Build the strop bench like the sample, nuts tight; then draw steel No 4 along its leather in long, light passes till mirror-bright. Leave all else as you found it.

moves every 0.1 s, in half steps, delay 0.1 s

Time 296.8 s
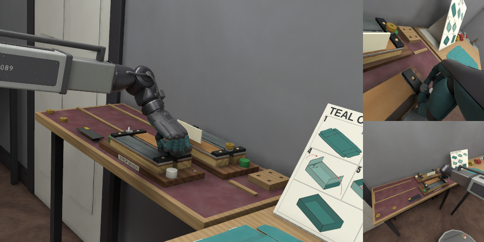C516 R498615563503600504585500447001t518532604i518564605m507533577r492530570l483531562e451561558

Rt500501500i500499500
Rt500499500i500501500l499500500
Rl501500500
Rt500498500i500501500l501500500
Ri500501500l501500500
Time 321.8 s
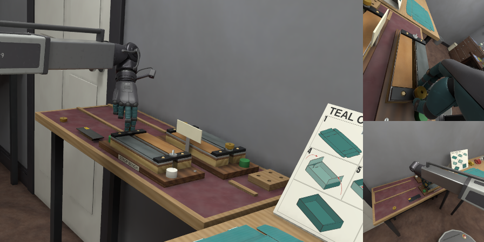C516 R464609608499600500524500403028t516525622i524567623m506569623r492528565l483531557e437556612

R498498500500390500500i500502500r499502508l500500506
R500498498500388500500r500501506l500501504
R500500498502388499500i500501500r500500505l500502508
R500500500502388499500r500501505
R500498500502386499500r500501503
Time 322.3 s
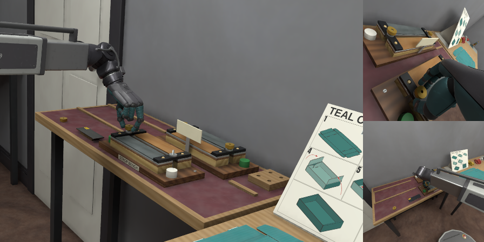C516 R463609608499600499598501479030t516525622i524570623m506570623r492530576l482532568e422556590

R500498498502388499500
R501498496502390499500
R500498498504392501500
R502498499504396501500
R505498497504398501500
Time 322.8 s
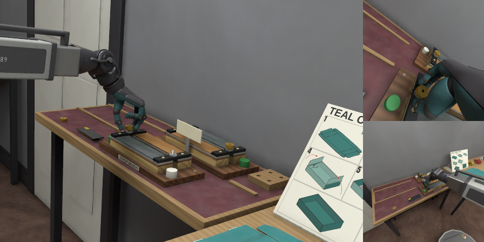C516 R462609608499600498577502564030t516525622i524570623m506570623r492531578l482532570e429555568

R505498497502394500500
R504498499502390500500
R502498499504388501500
R502498499503386503500
R504498499501386502500
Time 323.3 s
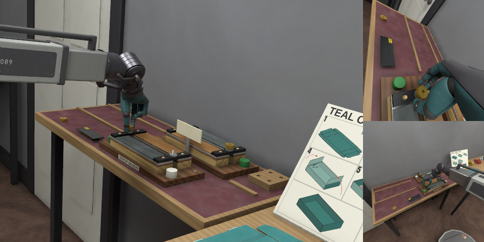C516 R462609608501600499488501599030t516525622i524570623m506570623r492531578l482532570e453556566

R504498499501388502500
R504498499499388504500
R504498499499386504500
R504498499500388502500
R502500499500396502500t499501500i500501500m500498500
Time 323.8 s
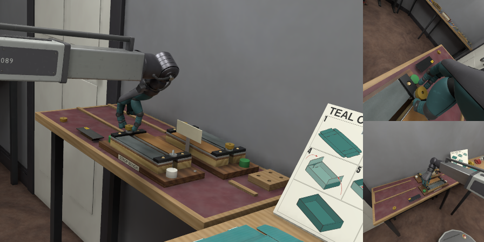C516 R463609608501600500408501539030t516525622i524570623m506570623r492531578l482532570e471556586

R502498499498432501500t499504500i500498500m500495500
R502498499498482501500i500494500
R500498498500542502500t500504500i500492500m500495500
R500500498500588502500t500504500i500497500m500496500
R500500498500608500500t500499500i500497500m500499500
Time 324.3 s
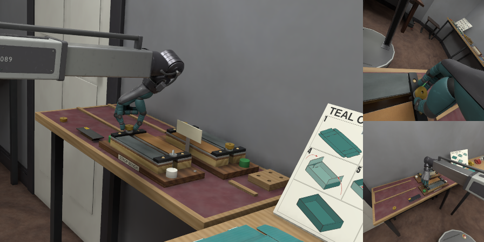C516 R463609608500600500403500523022t514528622i524564623m506565623r492531578l482532570e471556586

R500500498500612500500t502506499i499499500m500497499
R500498500502614500500t502513496i499496499m500493497r500499496l501500497
R502498500502614500500t502518494i499494498m500490496l501499496
R500498498502614499500i499494498r500499496l502499496
R500498498500612498500i499492498m499488495r500499496l502499496
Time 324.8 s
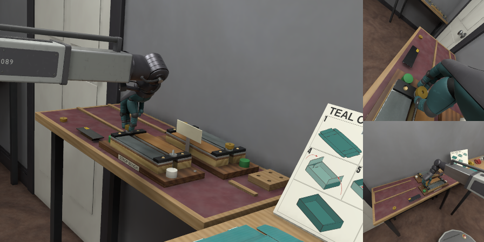C516 R463609608499600499470501595018t515531621i524563622m506565623r492530575l483531566e453556566

R502498499500612498500r500499496l501500496
R502498500500612498500r500499496l501499496
R502498499500608498500r500499496l501499496
R502498499500604498500r500499496
R502498499500606498500
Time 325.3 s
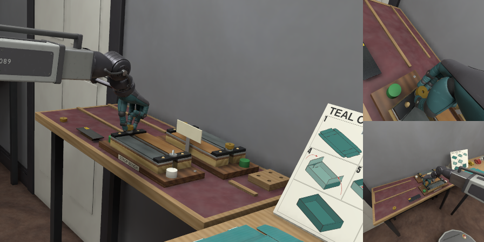C516 R463609608498600499565502576018t516531621i524563622m506565623r492529570l484530560e430555568

R502498499500608498500t500515494r500499496l500501499
R502498499499608498500
R502498499499610498500
R503498497499614498500t499515495r500500497l500501499
R503498497498612500500
